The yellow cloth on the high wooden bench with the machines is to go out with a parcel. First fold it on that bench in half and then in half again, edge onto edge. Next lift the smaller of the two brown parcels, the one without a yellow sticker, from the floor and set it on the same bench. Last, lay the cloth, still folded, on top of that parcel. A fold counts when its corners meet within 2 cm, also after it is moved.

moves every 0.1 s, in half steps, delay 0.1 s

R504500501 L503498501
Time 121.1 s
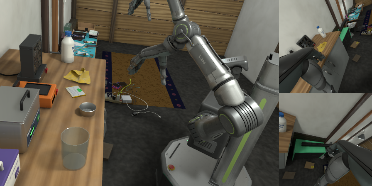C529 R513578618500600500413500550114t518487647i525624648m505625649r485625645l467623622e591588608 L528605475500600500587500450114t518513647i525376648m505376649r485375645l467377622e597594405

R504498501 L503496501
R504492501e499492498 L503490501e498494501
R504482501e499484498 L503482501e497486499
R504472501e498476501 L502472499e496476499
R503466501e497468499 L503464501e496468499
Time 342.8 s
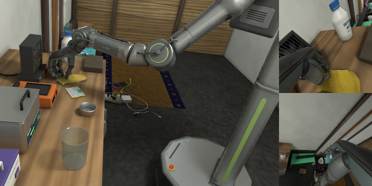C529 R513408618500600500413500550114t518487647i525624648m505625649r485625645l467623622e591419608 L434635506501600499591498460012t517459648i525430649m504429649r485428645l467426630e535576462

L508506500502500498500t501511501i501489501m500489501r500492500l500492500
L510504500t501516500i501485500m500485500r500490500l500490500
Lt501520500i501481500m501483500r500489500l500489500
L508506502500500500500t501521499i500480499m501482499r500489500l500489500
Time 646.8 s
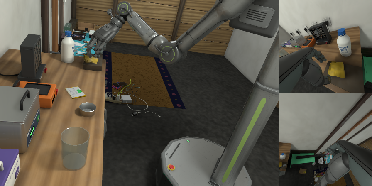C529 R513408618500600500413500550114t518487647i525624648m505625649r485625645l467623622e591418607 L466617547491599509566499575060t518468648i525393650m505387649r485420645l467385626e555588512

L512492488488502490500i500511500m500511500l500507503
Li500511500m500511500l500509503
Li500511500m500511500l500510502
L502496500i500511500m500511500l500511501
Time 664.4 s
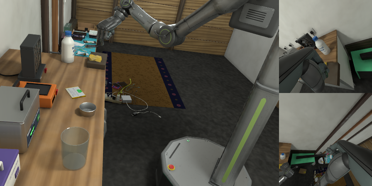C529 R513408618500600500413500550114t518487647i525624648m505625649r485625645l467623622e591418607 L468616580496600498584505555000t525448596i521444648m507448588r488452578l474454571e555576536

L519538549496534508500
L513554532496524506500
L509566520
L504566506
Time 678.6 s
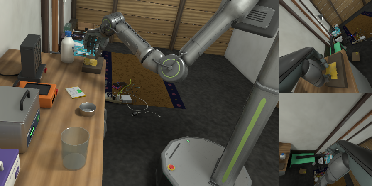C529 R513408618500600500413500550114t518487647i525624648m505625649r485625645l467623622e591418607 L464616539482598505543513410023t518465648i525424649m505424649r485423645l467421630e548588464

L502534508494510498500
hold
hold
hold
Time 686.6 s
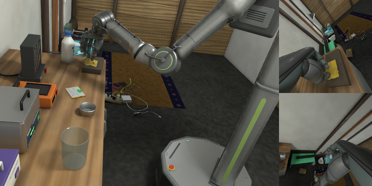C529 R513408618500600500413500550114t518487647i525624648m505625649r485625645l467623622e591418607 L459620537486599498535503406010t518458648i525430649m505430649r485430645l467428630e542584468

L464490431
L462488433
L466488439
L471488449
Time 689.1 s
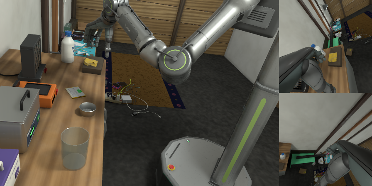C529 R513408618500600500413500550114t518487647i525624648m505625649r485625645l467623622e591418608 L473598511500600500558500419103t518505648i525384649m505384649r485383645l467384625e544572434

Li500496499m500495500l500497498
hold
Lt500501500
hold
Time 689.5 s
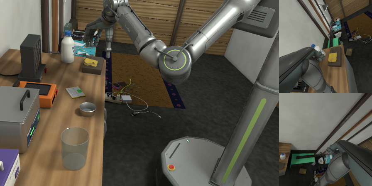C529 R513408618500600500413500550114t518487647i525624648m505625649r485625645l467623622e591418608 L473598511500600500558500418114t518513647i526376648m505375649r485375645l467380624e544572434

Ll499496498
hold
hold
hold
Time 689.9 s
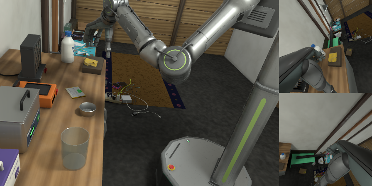C529 R513408618500600500413500550114t518487647i525624648m505625649r485625645l467623622e591418608 L473598511500600500558500418114t518513647i526376648m505375649r485375645l467379623e544572434

hold
hold
hold
hold
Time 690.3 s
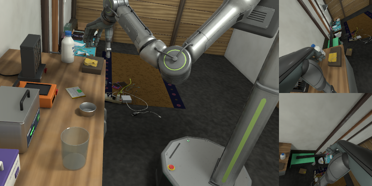C529 R513408618500600500413500550114t518487647i525624648m505625649r485625645l467623622e591418608 L473598511500600500558500418114t518513647i526376648m505375649r485375645l467377623e544572434

hold
hold
hold
hold
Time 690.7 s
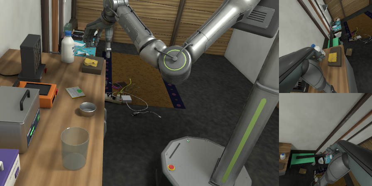C529 R513408618500600500413500550114t518487647i525624648m505625649r485625645l467623622e591418608 L473598511500600500558500418114t518513647i526376648m505375649r485375645l467377623e544572434

done
